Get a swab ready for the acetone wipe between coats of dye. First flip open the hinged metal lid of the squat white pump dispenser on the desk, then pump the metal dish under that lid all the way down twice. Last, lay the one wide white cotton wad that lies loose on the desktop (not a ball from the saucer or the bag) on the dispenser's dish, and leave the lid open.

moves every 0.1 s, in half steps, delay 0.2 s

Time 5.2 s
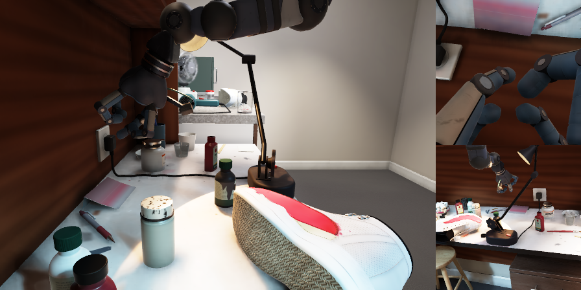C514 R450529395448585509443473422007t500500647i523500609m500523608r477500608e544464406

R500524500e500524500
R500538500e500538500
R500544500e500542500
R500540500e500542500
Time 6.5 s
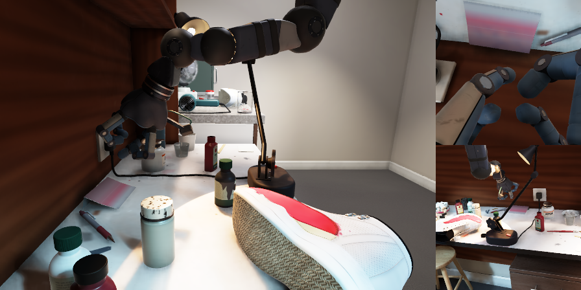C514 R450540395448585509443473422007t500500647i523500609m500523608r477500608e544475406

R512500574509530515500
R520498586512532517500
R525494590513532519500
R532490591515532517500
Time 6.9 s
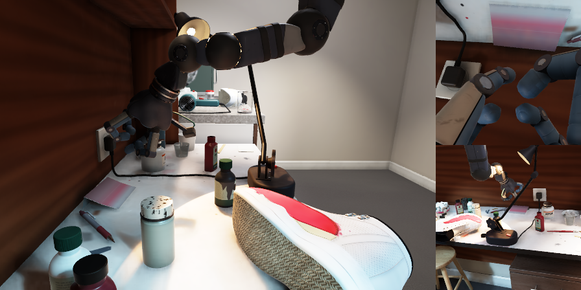C514 R451540409443579522433471432007t500500647i523500609m500523608r477500608e549477408

R535488587516532515500
R538486580516530513500
R537486572516526513500
R530488552512520510500
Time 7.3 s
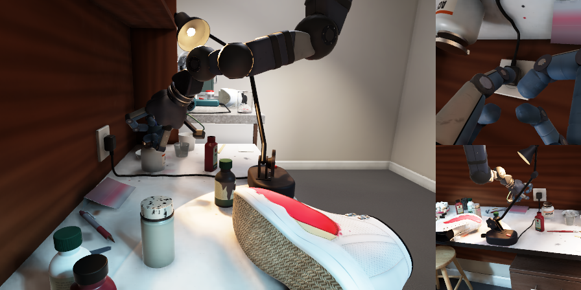C514 R458538428442569543422468446007t500500647i523500609m500523608r477500608e554479410

R521492535508512506500
R510496516503506503500
hold
hold
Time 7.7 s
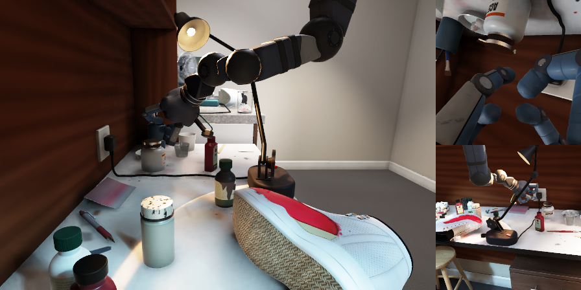C514 R464535439444562555418466454007t500500647i523500609m500523608r477500608e556480411

R498508512503500500500
R497518526
R497532542503500500500
R500544551503500500500
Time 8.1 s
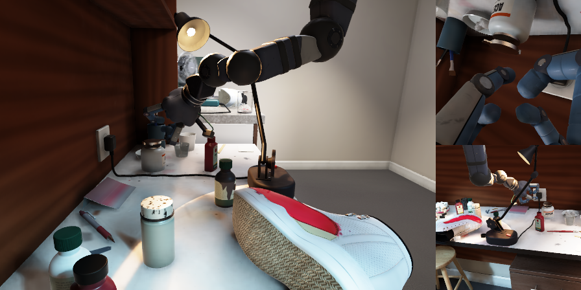C514 R464536441444561556418467454007t500500647i523500609m500523608r477500608e556480412

R503552554
R504552549497500500500
R497542539
R487526528497500500500
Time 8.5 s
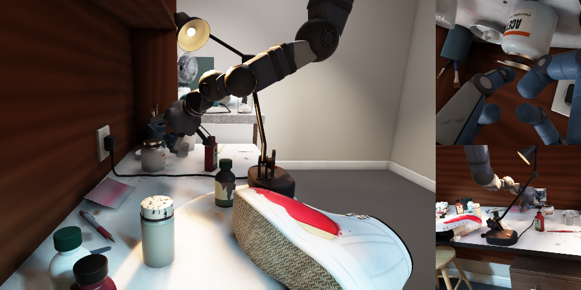C514 R464546452444561557417468454007t500500647i523500609m500523608r477500608e554479415

R480508518
R481496510500498500500
R487486503503496497500
R493476499505494494500
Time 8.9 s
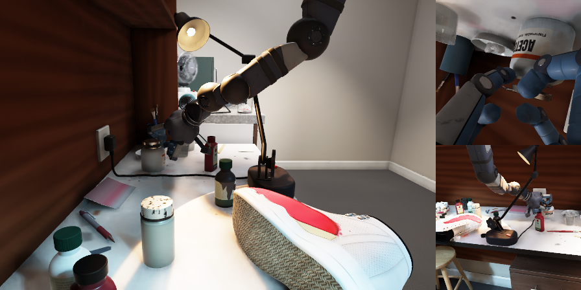C514 R461550457444561556418467454007t500500647i523500609m500523608r477500608e549478416

R493466497510488490500
R491460495516480487500
R485460490520474482500
R477462484525470479500
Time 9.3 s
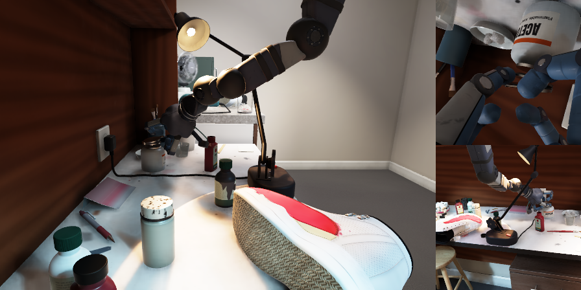C514 R459544457443561555420474446007t500500647i523500609m500523608r477500608e552479416

R468466479528468479500
R465476477526470477500
R466486478520476482500
R468494479514482489500
